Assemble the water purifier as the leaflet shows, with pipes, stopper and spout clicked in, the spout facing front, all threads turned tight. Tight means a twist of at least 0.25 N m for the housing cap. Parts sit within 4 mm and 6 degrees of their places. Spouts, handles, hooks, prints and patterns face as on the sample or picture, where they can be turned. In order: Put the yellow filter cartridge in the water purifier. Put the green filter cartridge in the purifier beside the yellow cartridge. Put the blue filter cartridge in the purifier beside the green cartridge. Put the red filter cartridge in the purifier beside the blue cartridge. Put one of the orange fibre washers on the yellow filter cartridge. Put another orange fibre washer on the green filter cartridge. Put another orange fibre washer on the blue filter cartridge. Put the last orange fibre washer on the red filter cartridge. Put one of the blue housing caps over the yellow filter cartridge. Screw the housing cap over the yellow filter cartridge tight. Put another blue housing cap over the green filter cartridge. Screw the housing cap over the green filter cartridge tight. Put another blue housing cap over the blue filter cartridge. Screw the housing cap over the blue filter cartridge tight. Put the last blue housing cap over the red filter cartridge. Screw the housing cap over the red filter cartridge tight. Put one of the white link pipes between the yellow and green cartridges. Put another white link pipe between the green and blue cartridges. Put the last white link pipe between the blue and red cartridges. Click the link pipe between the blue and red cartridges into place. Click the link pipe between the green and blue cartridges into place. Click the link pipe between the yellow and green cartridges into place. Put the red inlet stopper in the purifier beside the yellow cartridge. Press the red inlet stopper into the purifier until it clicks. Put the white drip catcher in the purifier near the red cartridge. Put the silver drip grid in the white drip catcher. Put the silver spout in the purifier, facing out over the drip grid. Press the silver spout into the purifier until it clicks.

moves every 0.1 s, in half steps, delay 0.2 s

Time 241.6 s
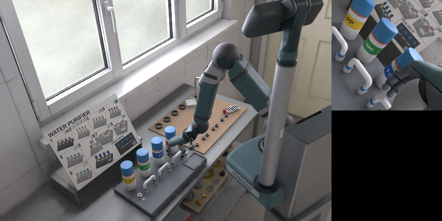C535 R500765531500600500409500541041t515523625i521579627m503578630e551628512

R474504468500492500500
R487502482498496501500m500499499
hold
hold
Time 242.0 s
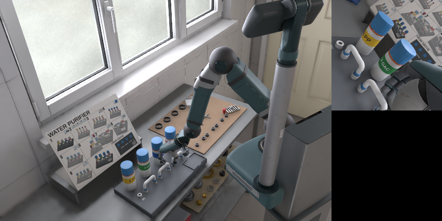C535 R491765521500600500405500530033t515523624i521571626m504571626e547629507

hold
R502506499
R502512499
R502516499
R504518498
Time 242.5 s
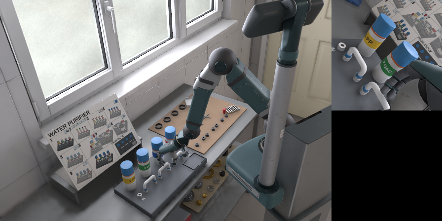C535 R491765520500600500405500530032t515523625i521571626m504571625e547629507

R506522499
R510530497
R512538497
R513544496
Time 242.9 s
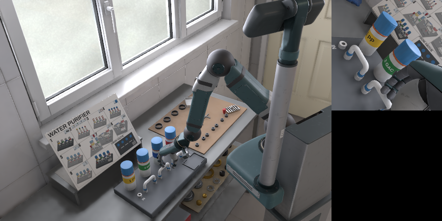C535 R491767520498600500405498530032t515523625i521570625m504570624e545631507

R516548497i500501501m500501502
R516552497
Rm501501503
R496504502500500500500t500499500i500503502m501503503
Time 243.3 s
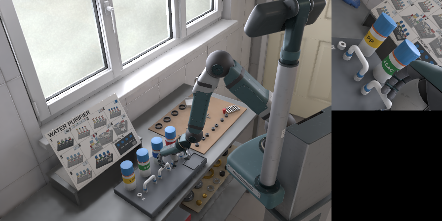C535 R491768520494600502405494530032t515523625i521570624m504570624e544632508

R495502503499500498500m501503504
Rm500502502
Ri500499500m499500499
Rm499499499
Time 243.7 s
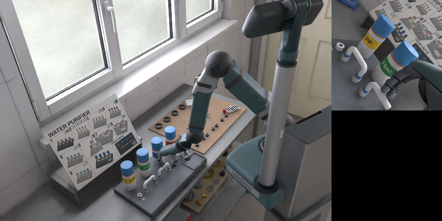C535 R490768521492600502405492530035t515523625i521573626m505572627e544632508

R502502499t500501500i500495499m500498499
R504498498i500494499
R502494495i500493499
R494488483499496498500m500499499
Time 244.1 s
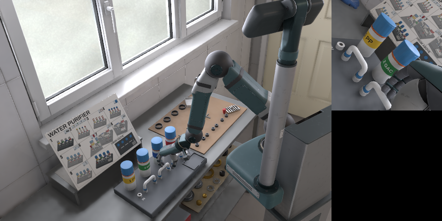C535 R490768521493600502405493530036t515523624i521574626m504572626e544632508

R480484472499492498500
R461484457500486496500i500501500
R450490442499482494500i500502500
R446496439499484494500
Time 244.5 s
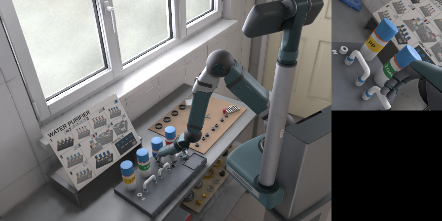C535 R488765517494600501404494527031t515523624i521568625m504570625e545631506

R451500444497486495500i500501500
R464502457498490496500
R478502473499494498500
R489502487
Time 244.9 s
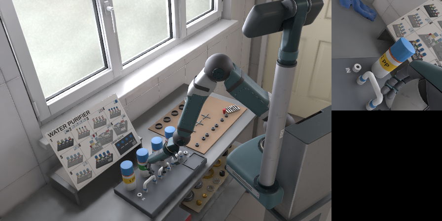C535 R477764505499600500401499515032t515523625i521570625m504570625e542632499

hold
hold
hold
R502504499
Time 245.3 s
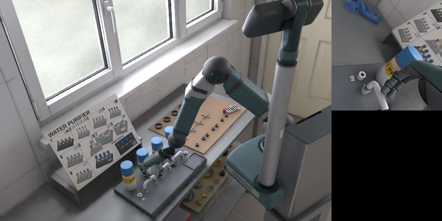C535 R474765502500600500401500512032t515523625i521570625m504570625e541633497

R502510499
R502516499
R504520500
R506522499
R511530499
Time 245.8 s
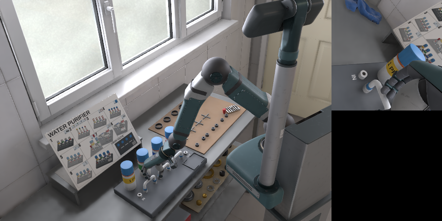C535 R474766502500600500401500512032t515523625i521570625m504570625e540634498

R513540500i500501501m500501502
R515544499
R517548498i500505502
R517550498i500507502m500502506
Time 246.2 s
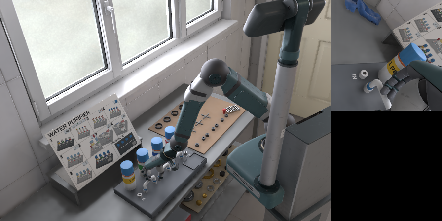C535 R474768502497600500401497512030t515523625i521566624m504570622e538635498

R517550498i500508502m500501506
Ri500510502m500501507
Ri500511502m500501508
Ri500512502
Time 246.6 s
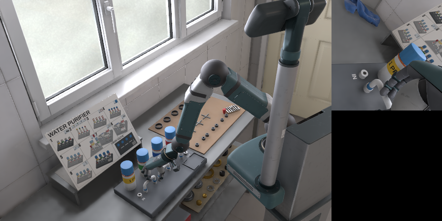C535 R475769502494600501401494512029t515523625i521565624m504570621e538636498

Rt500499500i500514502m499502509
R514546498i500515502m499503510
R513540498i500516502
R508532498i500516501m499502508
R504522500i500515501
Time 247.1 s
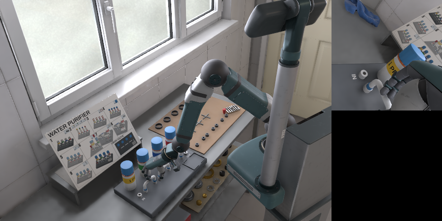C535 R475768502494600501401494511031t515523625i521567625m504570623e538636498

R506508504m499504505
R510490511497504490500i500494500m499506505
R518472524498508492500i500490499m498506503
R525456539498510496500i500490499m499502499
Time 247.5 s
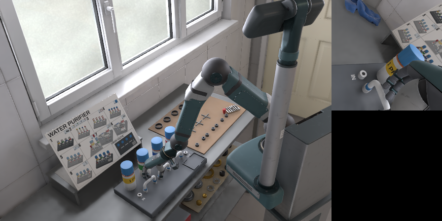C535 R475766502498600501401498512039t515523625i521583626m505570629e540634498

R539450557499514498500m500499496
R550454571499518498500m501498496
R556462580500522500500m501499497
R559470585500524500500
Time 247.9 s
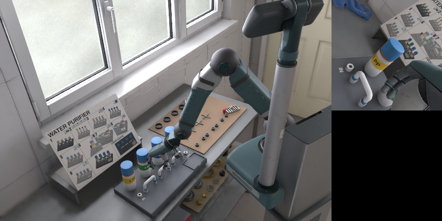C535 R482757512500600500402500521035t515522625i521572625m503572627e548627501

R560476589502524499500m500500499
R561480590501524497500
R561482590499526498500
R564486591500528500500
